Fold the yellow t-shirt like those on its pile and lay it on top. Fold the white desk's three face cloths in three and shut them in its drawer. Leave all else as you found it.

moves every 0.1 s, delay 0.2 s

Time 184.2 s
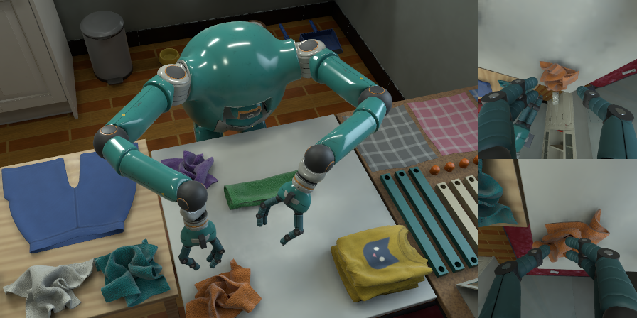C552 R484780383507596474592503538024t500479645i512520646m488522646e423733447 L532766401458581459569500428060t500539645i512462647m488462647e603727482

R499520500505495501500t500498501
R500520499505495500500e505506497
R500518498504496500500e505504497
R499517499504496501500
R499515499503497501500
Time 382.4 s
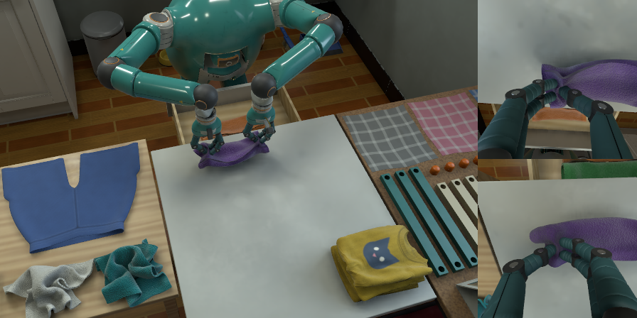C552 R484782482500600500595500530004t500490644i512511646m488511646e414728510 L526781495500600501404500470002t500511644i512492645m488492645e575714548

R518500511500501500500i500492497 L518500510500501500500
R517500510500501500500m500492497 L517499509
R515500509 L515500508500501500500
R511500507500501500500 L511500506
R507500504 L507500504
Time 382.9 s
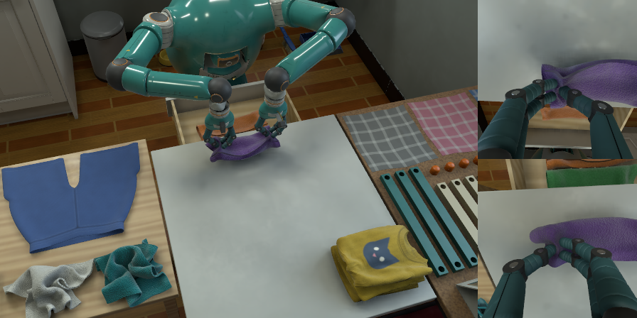C552 R494782489500600500596500528004t500489644i512511646m488510646e422728508 L536781501500600500404500472002t500511644i512492645m488492645e587712555

hold
L501500500
R500500500
hold
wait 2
B497500500
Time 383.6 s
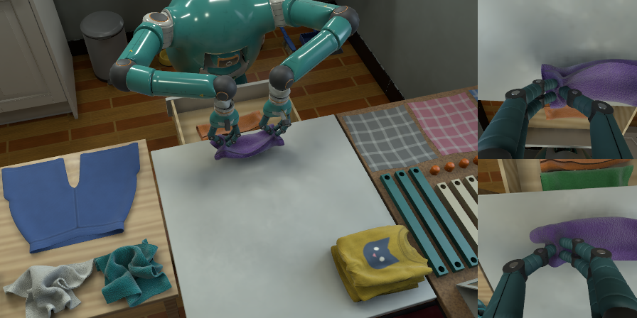C552 R496782490500600500596500527004t500489644i512511646m488510646e423728508 L538781502500600500404500472002t500511644i512492645m488492645e588712556

B489500500
B477500500
B465500501
B454500501
B446500501
B441500500
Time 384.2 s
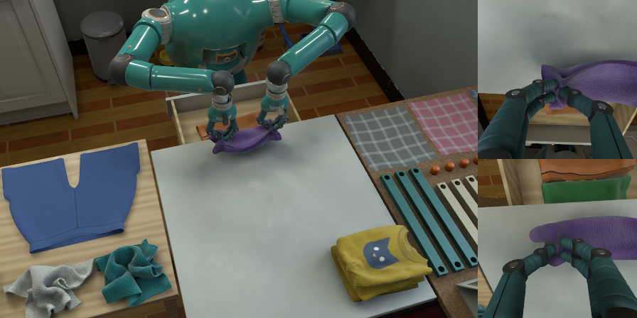C552 R494782499500600500596500527004t500489644i512511646m488510646e421728517 L536781511500600501404500472002t500511644i512492645m488492645e586712564

B438500501
B437500501
B437500501
B441500501
B447500501
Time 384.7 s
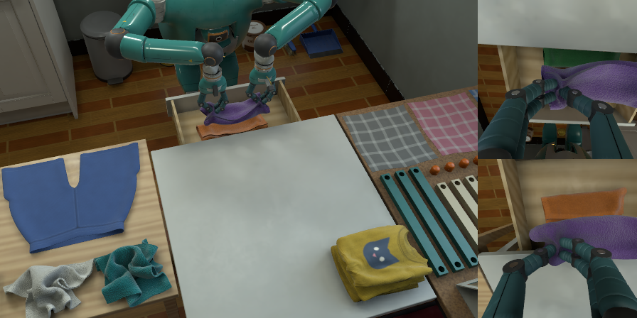C552 R484782534500600500596500528004t500489644i512511646m488510646e411728554 L526781546500600500404500472002t500511644i512492645m488492645e575712603

B455500500
B465500500
B476500500
B488500500
hold
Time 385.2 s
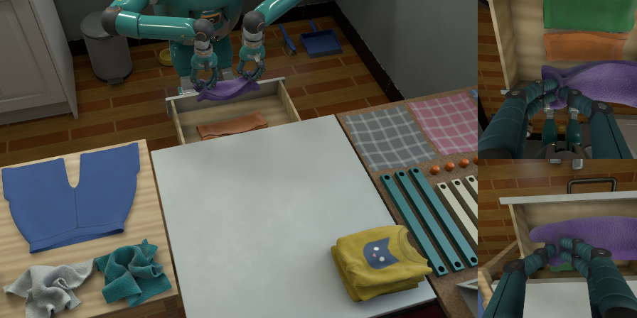C552 R477781559500600500596500528004t500489644i512511646m488510646e404728576 L519780571500600500404500472002t500511644i512492645m488492645e569712625

hold
hold
hold
hold
hold
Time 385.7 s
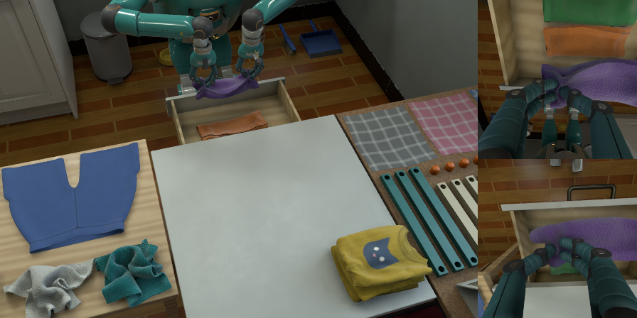C552 R477782559500600500596500528004t500489644i512511646m488510646e404728577 L519781572500600500404500472002t500511644i512492645m488492645e569712625

hold
R500503500 L500503500
R500506501 L500506501
R499510501 L501510502
R499514501 L501513502
R499517501 L501517501
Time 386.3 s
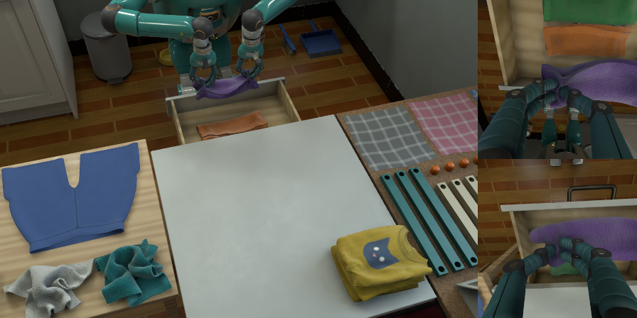C552 R477783560500600500596500528004t500489644i512511646m488510646e404729577 L519783572500600500404500472002t500511644i512492645m488492645e569713625

R499518502 L500519501
R500519502 L500519502
R500519501 L500519502
R499519501 L501519502500501500500
R499520501 L501519501
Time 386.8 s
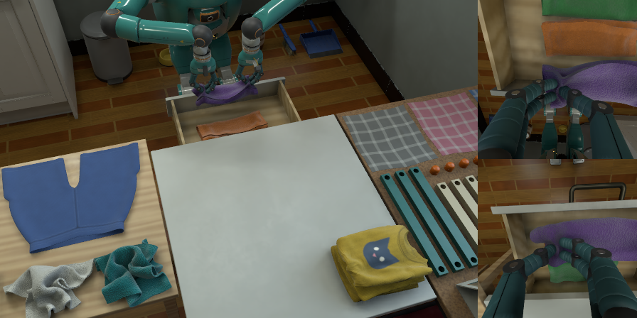C552 R477793561500600500596500528004t500489644i512511646m488510646e403734576 L519792573500600500404500472002t500511644i512492645m488492645e570718624

R500520501 L500519501
R500519501e501507499 L499520501
R500519501e501506499 L500520501
R500519501e500507499 L500519501e498505497
R499519501 L500519502
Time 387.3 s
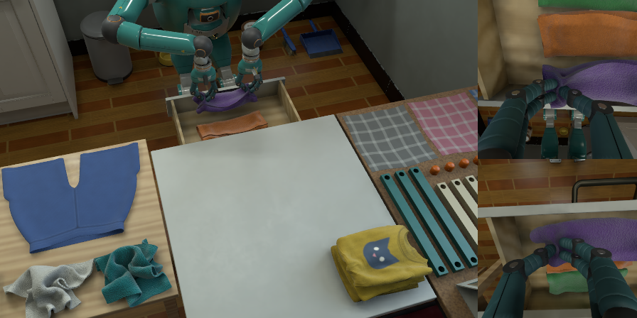C552 R476803561500600500596500528004t500489644i512511646m488510646e403738575 L519802574500600501404500473002t500511644i512492645m488492645e570722622

R500519501 L499518501
R500520502 L500520502
R499519502500501500500 L500519501
R499517501 L499517502
R499515501 L499514501
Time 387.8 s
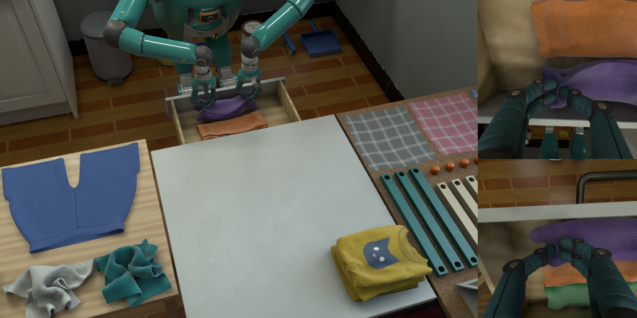C552 R476815562500600500596500528004t500489644i512511646m488510646e403744575 L519814574500600500404500473002t500511644i512492645m488492645e569728620

R500511500 L500511500
R500508500 L501508500
L500504500
R500501500
hold
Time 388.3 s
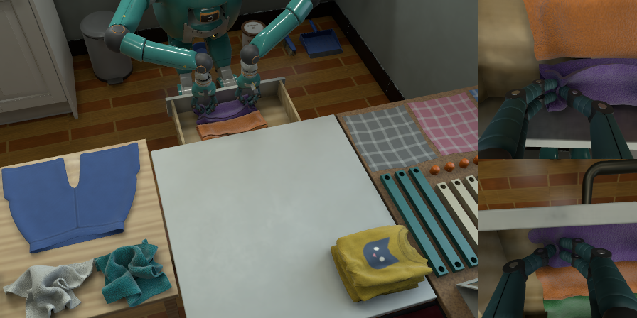C552 R476821563500600500596500527004t500489644i512511646m488510646e404747575 L519820575500600500404500473002t500511644i512492645m488492645e569731619

hold
L501500500
L502500499
R499499499 L503500499499499500500
L503499499
R498500499t500503498i500498499m500498499 L502499500500500500500t500497498i500500499m500500499
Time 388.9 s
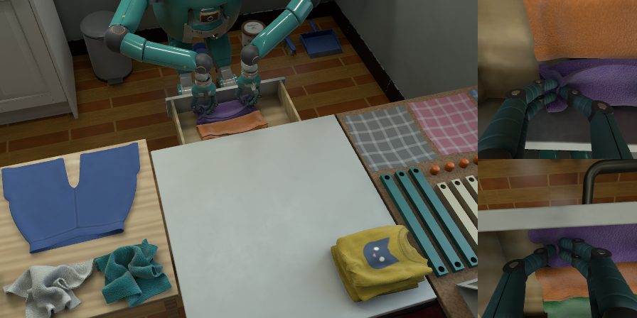C552 R476821563500600500596500527004t500489644i512511646m488510646e403747575 L519820574500600500404500473002t500511644i512492645m488492645e569731619

R498500499t500490500i500509500m500510500 L502499500t500510501i500488501m500488501
R497499499t500482501i500517501m500517501 L503500500t500518501i500480501m500481501
Rt500481501i500517501m500518501 L503500500t500518501i500481501m500482501
R498499500t500488501i500511501m500511501 L502499501t500511501i500488501
R497500500t500496500m500505500 L502499501
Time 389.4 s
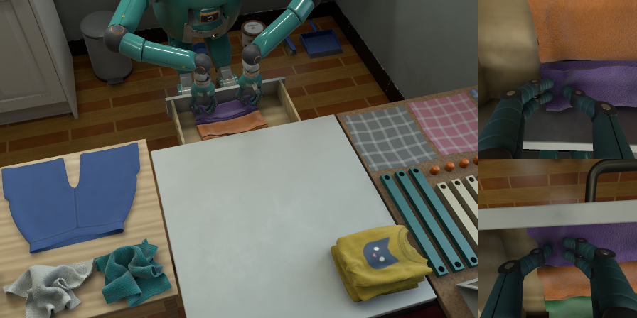C552 R475821562500600500596500527020t500481645i512518646m488518646e403747575 L520820574500600500404500472020t500520645i512482646m488482646e570730620

R497500499 L502499501
R498499499 L502499500
R498499500 L502499500
R498499500 L503499500
R498499499 L503500501
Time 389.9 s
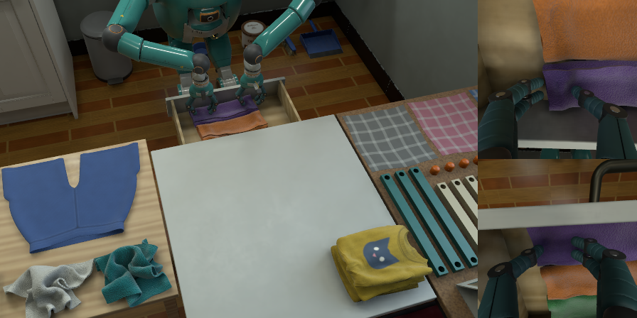C552 R474820562500600500596500527042t500470645i512529647m488529647e401747575 L522819575500600500404500472042t500531645i512471647m488471646e571730621

R498499499 L502500501
R498500500 L502500501
R497500500 L502499501
L502499501
R498499499 L502499500
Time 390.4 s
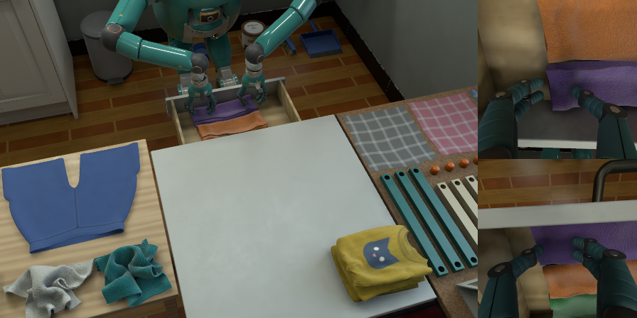C552 R473820561500600500596500527042t500470645i512529647m488529647e400746575 L523819575500600500404500472042t500531645i512471647m488471646e572730621

hold
hold
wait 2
R499497500 L501497500
R499494500 L502494500
R499490499500499500500 L502490501
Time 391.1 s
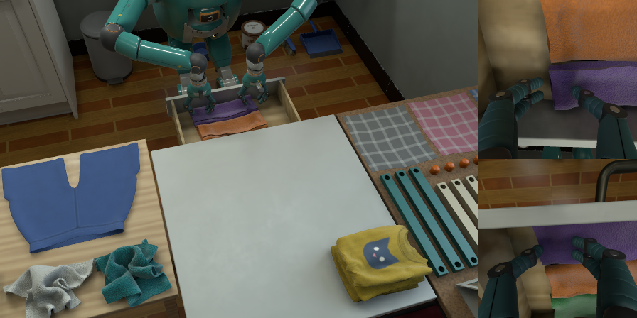C552 R472820561500600500596500527042t500470645i512529647m488529647e400746576 L524819575500600500404500472042t500531645i512471647m488471646e573730622

R499487499e497491501 L503487501
R498484499e498488501 L502484500
R498483500 L501483500
R499482500 L501482501
R499481500 L500481501
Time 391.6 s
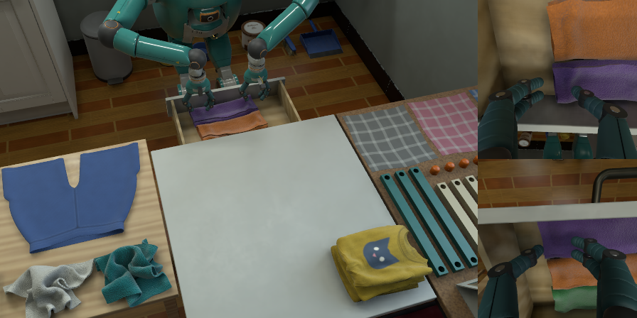C552 R471814561500600500596500528042t500470645i512529647m488529647e399742576 L525813576500600500404500472042t500531645i512471647m488471646e574727624

R500481501 L500482501e499487504
R500482501 L500482501e499487504
R499482502 L500481502e501491504
R499482502 L499481502
R500483502 L499484502
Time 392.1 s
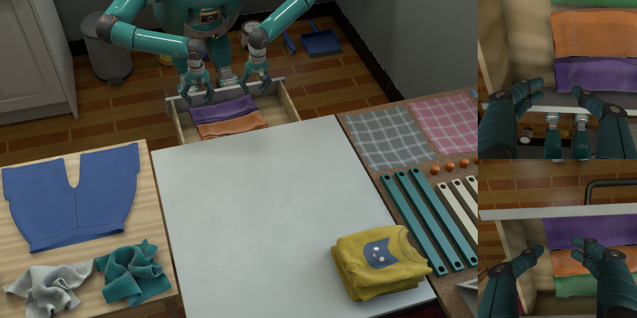C552 R471804561500600500596500528042t500470645i512529647m488529647e398738577 L525803576500600500404500472042t500531645i512471647m488471646e575721626

R500485502 L499486501
R500489501 L500489500
R500493501 L500493500
L500496500
hold
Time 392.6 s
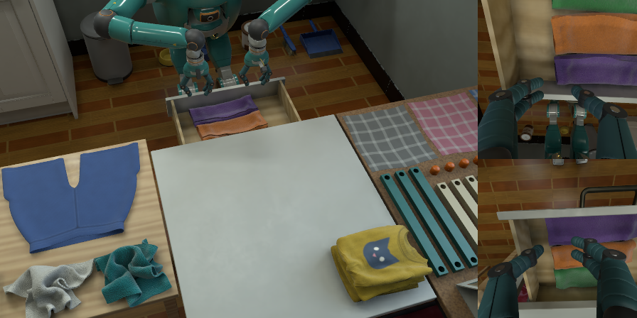C552 R470795562500600500596500528042t500470645i512529647m488529647e397734577 L525794577500600500404500472042t500531645i512471647m488471646e575717628

R501500500 L500500500
hold
hold
hold
R498500504498500500500t500505500i500495500m500495500
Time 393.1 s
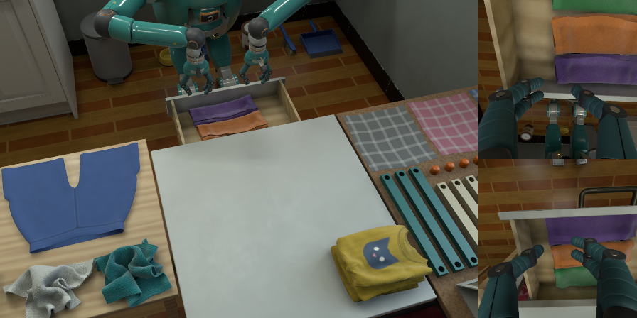C552 R471794562500600500596500528042t500470645i512529647m488529647e397734577 L525793577500600500404500472042t500531645i512471647m488471646e575717628

R497500508496500501500
R495500512494500502500t500505500i500494500m500495500
R493501516492500503500t500505500i500495500m500495500
R492503519490500503500t500505500i500495500m500495500
R492504520488500504500t500505500i500495500m500495500e499491502
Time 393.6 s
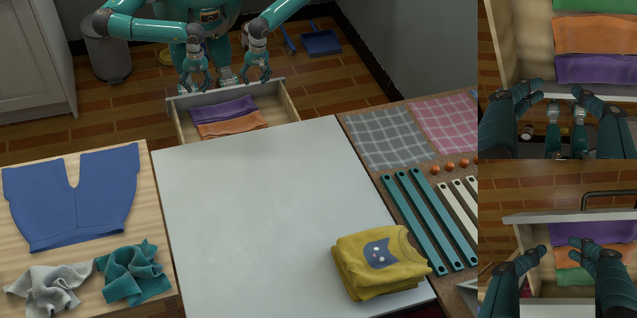C552 R469794566498600493596504528031t500475645i512524647m488524647e396733578 L525793577500600500404500472042t500531645i512471647m488471646e575717628

R492504518488501504500t500505500i500495500m500495500e503492501
R493505517488501504500t500505500i500494500m500495500
R494507515488500503500t500505500i500494500m500495500
R494509513488499502500t500505500i500494500m500495500
R494512512488499501500t500505500i500494500m500495500
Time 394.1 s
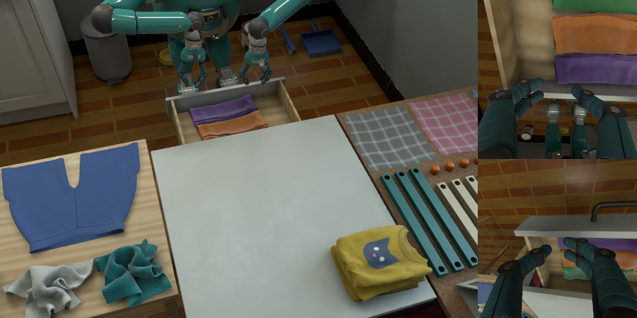C552 R464797576492594468595516525015t500484645i512515647m488516647e396730578 L525793577500600500404500472042t500531645i512471647m488471646e575717628

R494516512487500500500t500505500i500494500m500495500
R494519510487500500500t500505500i500494500m500495500
R495519509488499500500t500505500i500494500m500494500
R497515506491499499500t500505500m500494500
R499510503494500499500t500501499i500498499m500498499
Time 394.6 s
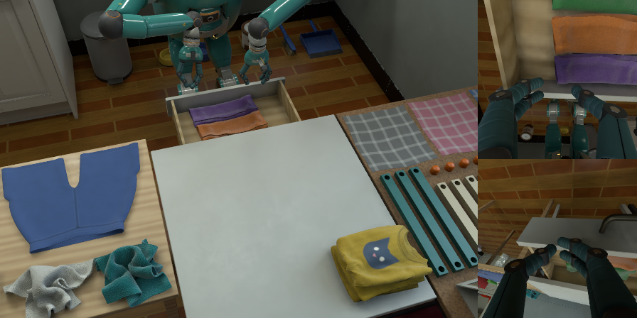C552 R461804581493585448595521522001t500491645i512507647m488510647e401734576 L525793577500600500404500472042t500531645i512471647m488471646e575717628

R503509503496499499500t500505498i500495498m500496498e514498498
R508510507497497499500t500509496i500492496m500493497e533467501
R504509505496498500500t500512494i500490495m500491496e550438508
R495508499494502500500t500505498i500495498m500496499e562429519
R491512496491502499500t500501500i500499500m500500501e572447525
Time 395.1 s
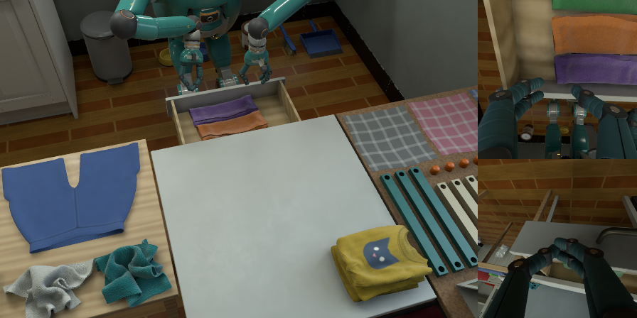C552 R462811584497579439595521522000t500496644i512503646m488504645e417725577 L525793577500600500404500472042t500531645i512471647m488471646e575717628

R493517496489501499500m500500501e563486516
R496519498490500499500m500499499e537521501
R498518499492499498500m500499499
R499515500494499498500
R500509500495500499500
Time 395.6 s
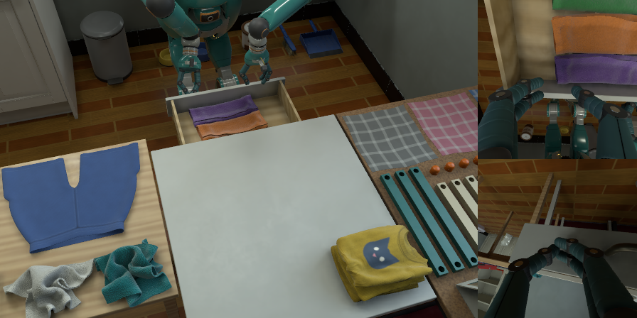C552 R460819582499568426596522518000t500495645i512504647m488505646e444720583 L525793577500600500404500472042t500531645i512471647m488471646e575717628

R500504500
hold
hold
R500500498
R501500496
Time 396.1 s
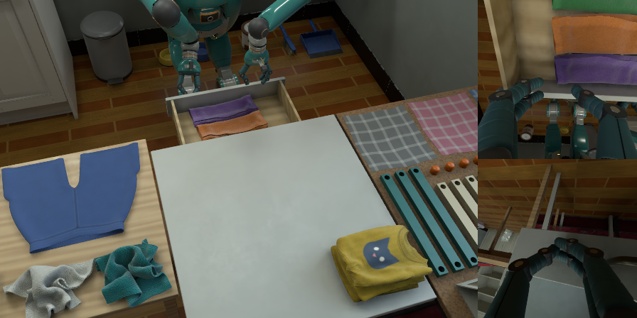C552 R460822582500564423596521517000t500495645i512504647m488505646e446725582 L525793577500600500404500472042t500531645i512471647m488471646e575717628

R501500496
R501500496
R501500496
R501500496
R501500494m500499500
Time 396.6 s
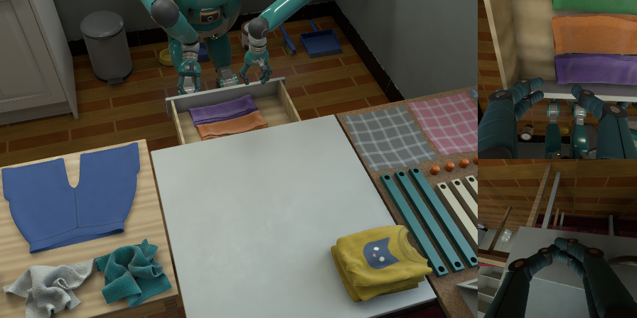C552 R460822581500564424596521517000t500495645i512504647m488504646e445725582 L525793577500600500404500472042t500531645i512471647m488471646e575717628

R501500493
hold
hold
hold
R501500494
R501500491e490500496
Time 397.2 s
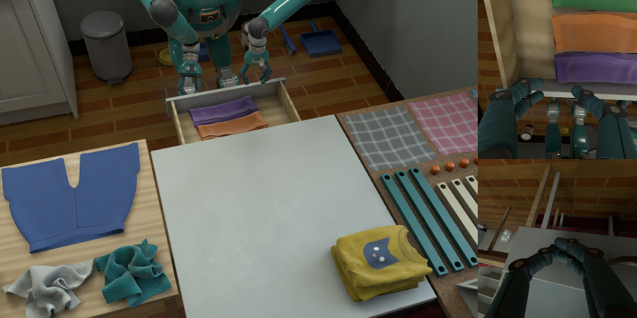C552 R461822580500565424596521518000t500495645i512504647m488504645e445724582 L525793577500600500404500472042t500531645i512471647m488471646e575717628

R502500488e486503495
R502500486500500500500e483503495
R503500483e480501494
R504500482e479505494
R504500481e478507494
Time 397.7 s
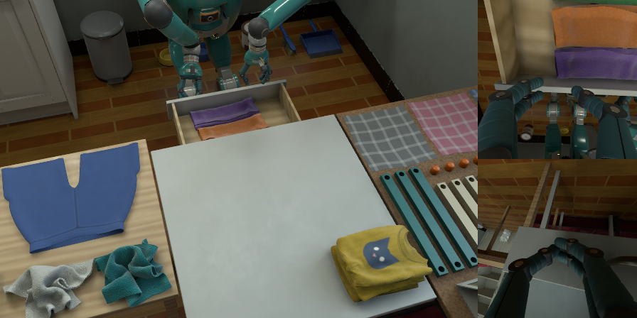C552 R462822576500565424596521518000t500495645i512504647m488504645e440725580 L525793577500600500404500472042t500531645i512471647m488471646e575717628

R503500481e476508494
R504500480e477510495
R504500480e480508496
R503500480e486502498
R503500481e493499500
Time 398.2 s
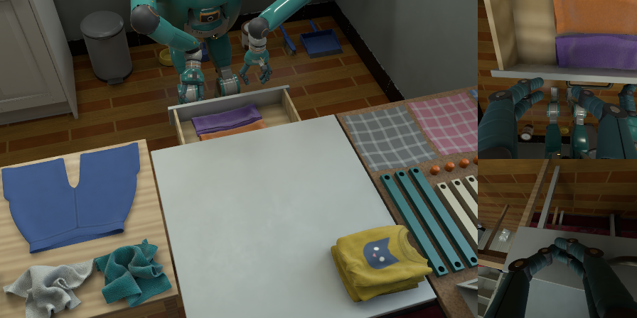C552 R464822567500565424596522518000t500495645i512504647m488503645e427729576 L525793577500600500404500472042t500531645i512471647m488471646e575717628

R504500481e494501500
R504500481e490505499
R504500481e487506498
R503500480e489506499
R503500480e494500500
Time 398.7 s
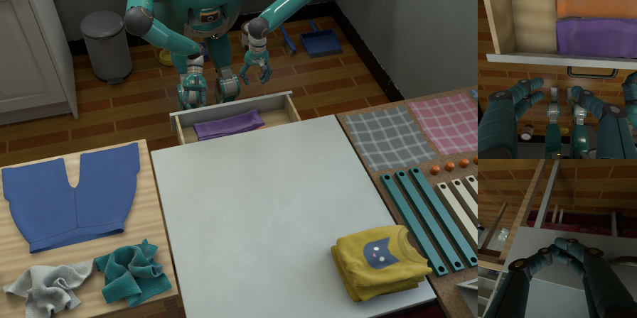C552 R467822559500565424596522518000t500495645i512504647m488503645e423730576 L525793577500600500404500472042t500531645i512471647m488471646e575717628

R504500480e496499500 Le499498500
R504499480e497499500
R504499481e497500500
R504500481e499500500
R504500481e499500500
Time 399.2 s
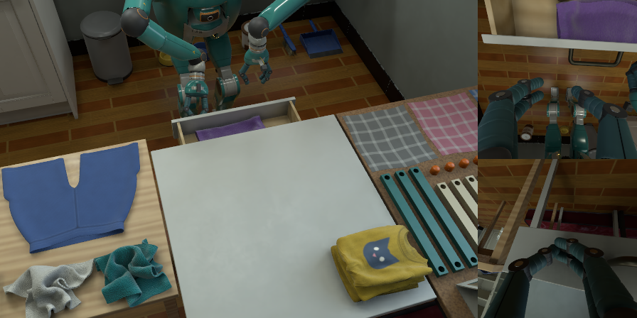C552 R469822551500565424596522518000t500495645i512504647m488504645e420730575 L524793577500600500404500472042t500531645i512471647m488471646e575716628

R504499480e499500500
R504499481e499500500
R504499481e500500500
R504499481e501501500
R504499480e501500500
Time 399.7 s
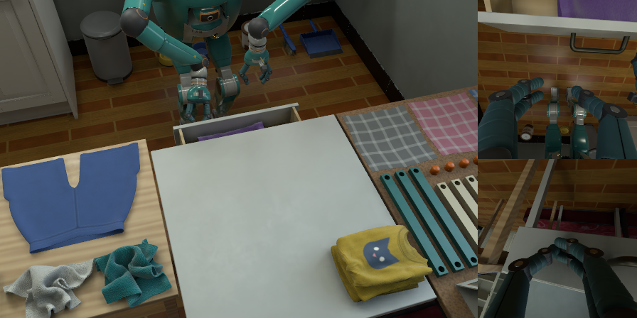C552 R471822543500565424596522518000t500495645i512504647m488503645e420731575 L525793577500600500404500472042t500531645i512471647m488471646e575716628

R504499480e502500500
R504499481e503501500
R504499481e503500500
R504499481499500499500
R504499481
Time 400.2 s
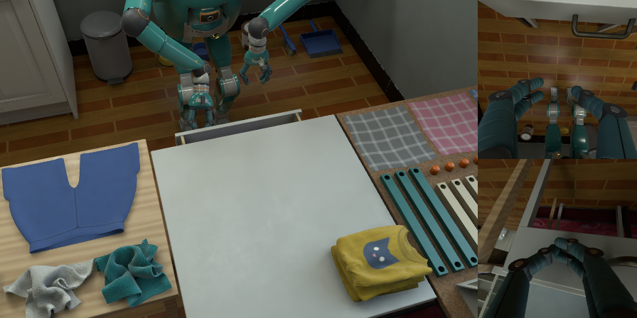C552 R474822534500565424596522518000t500495645i512504647m488503645e421731575 L525793577500600500404500472042t500531645i512471647m488471646e575717628

R504499481
R504499481
R504499482
R503499484
R503499487
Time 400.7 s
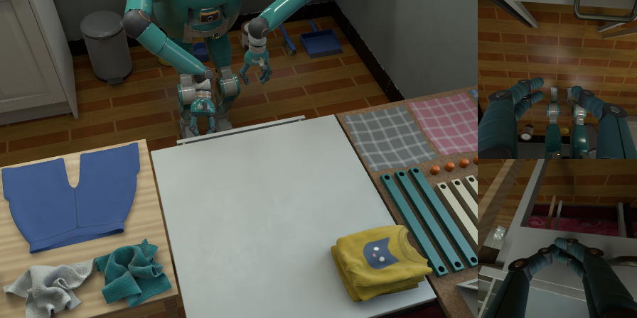C552 R476822526500564423596521518000t500495645i512504647m488503645e422732575 L525793577500600500404500472042t500531645i512471647m488471646e575716628

R502499490
Rt500501499
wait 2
R500499495i500498499
R501499494
R501499493
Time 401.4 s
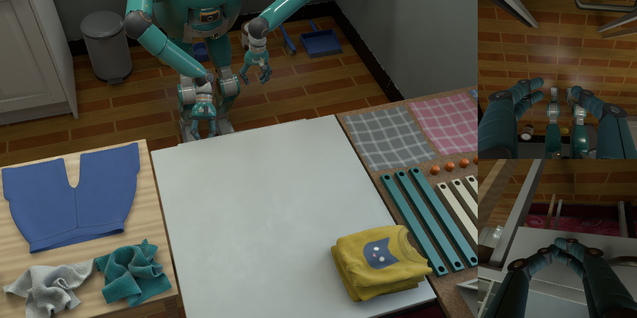C552 R477822523500564423596521518000t500494645i512503646m488503645e423733575 L525793577500600500404500472042t500531645i512471647m488471646e575716628

R501499493
R501499493
R501499493
R501499493
R500499493
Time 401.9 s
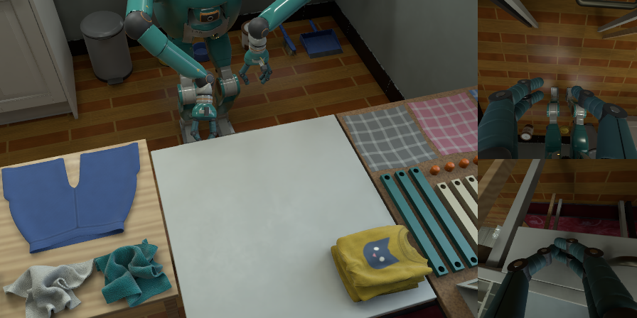C552 R477822521500564423596521518000t500494645i512503646m488503645e423733575 L525793577500600500404500472042t500531645i512471647m488471646e575716628

R500499493
R501499493
R501499493t500503499
R501499493
R501499493
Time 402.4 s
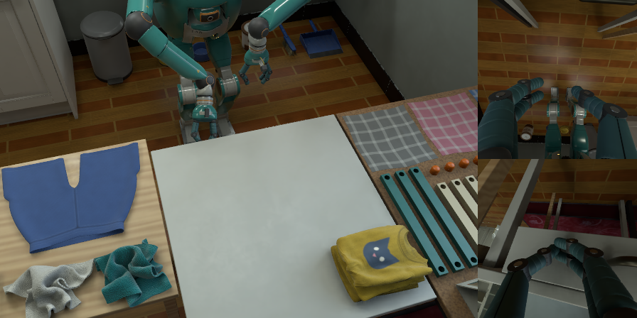C552 R478822519500564423596521518000t500494645i512503646m488503645e423734575 L525793577500600500404500472042t500531645i512471647m488471646e575716628

R501499493
R500499493
R500499493t500502499
R501499493
R501499493
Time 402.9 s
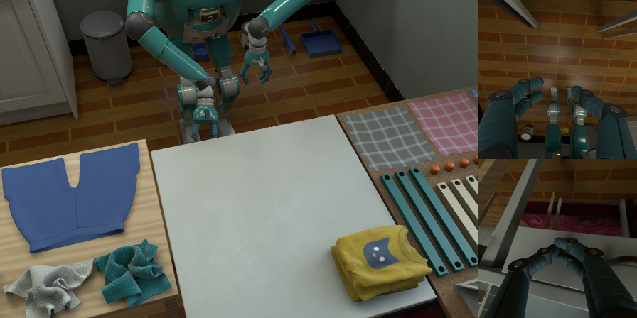C552 R478822517500564423596521518000t500495645i512503646m488503645e424734575 L525793577500600500404500472042t500531645i512471647m488471646e575716628

R501499493e503497501
R501499493
R501499493
R500499493
R500499493
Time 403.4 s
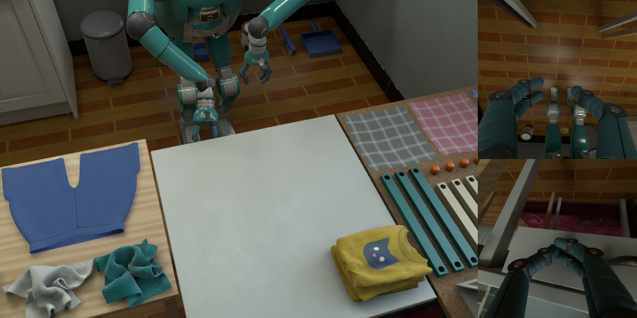C552 R479822516500564423596521518000t500495645i512503646m488503645e425734575 L525793577500600500404500472042t500531645i512471647m488471646e575716628

R500499493m500501501
R500498491
R500498490
R500501499500500500500t500502499
hold
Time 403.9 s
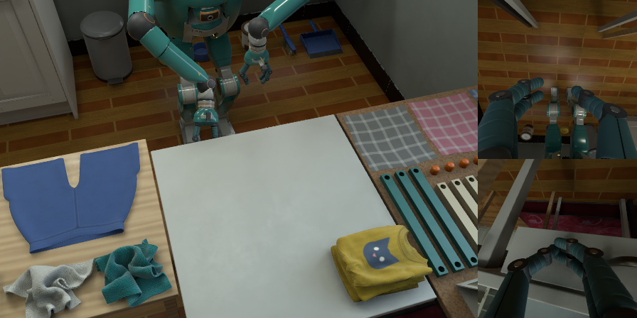C552 R479822515500565424596521518000t500494645i512503646m488502644e425735575 L525793577500600500404500472042t500531645i512471647m488471646e575716628

R500501499m500502501
hold
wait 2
R500499501 Lt500505500i500495500m500495500
R499498504 Lt500513500i500486500m500486500
R498497508 Lt500521500i500479500m500479500
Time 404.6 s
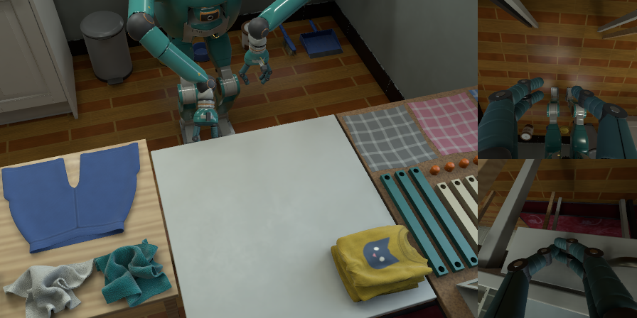C552 R479822515500564424596521518000t500495645i512503646m488504645e425734575 L525793577500600500404500472044t500532645i512470647m488470646e575716628

R497496512 L501499501t500525500i500475500m500475500
R497495514 L501498501t500524500i500473499m500473500
R496494515500501500500t500501500i500499500m500501501 L501497501t500525499i500479500m500479500
R496492514t500485506i500515505m500516506 L501497501t500516500i500487500m500487500
R496491513500500500500t500458508i500544507m500542508 L502497502i500492499m500492499
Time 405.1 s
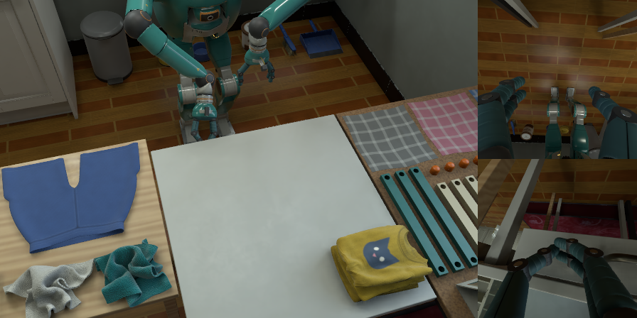C552 R477820521500565424596521518000t500495644i512503646m488504645e423732575 L525793577500600500404500472107t500562646i512438647m488438647e575716628

R496491513501498500500t500439502i500556503m500560502e493489502 L503497502t500502500
R496491512503497500500t500447495i500553495m500546498e492486503 L503497502499500500500
R497490511503497499500i500534493m500533493 L503496503
R497489511503497499500t500486495 L504495504499500499500i500499500m500499500
R497487511503496500500t500495498 L505494504
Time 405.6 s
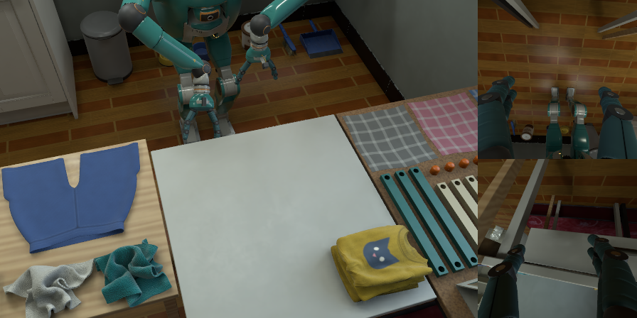C552 R475815529503567426595520522119t500430648i512567649m488566650e417725576 L526791579500600499404499472126t500575646i512427646m488427646e577715630

R497487511503496500500m500503498 L506495504499500500500
R497486510503496499500i500501499 L506494505499501500500
R497486510503496499500 L507493505
R497486510503497500500 L507492505499500499500
R498486509503497500500 L506493505
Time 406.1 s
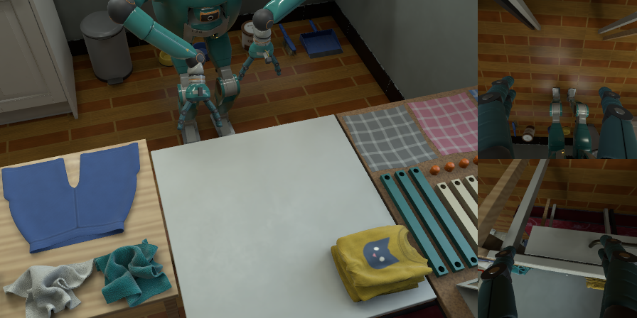C552 R473807534509571430594518530126t500425646i512574647m488574647e410718579 L530788581501600497404500473126t500575646i512426646m488426646e580713634

R498485509503496499500e489486507 L507493505499500500500
R497485509503496499500e488486508 L507493505499500500500
R498484509503496500500e484494506 L507492505498500500500
R497485509503497500500e481499505 L506492505
R497485508503497499500 L506492504499500499500
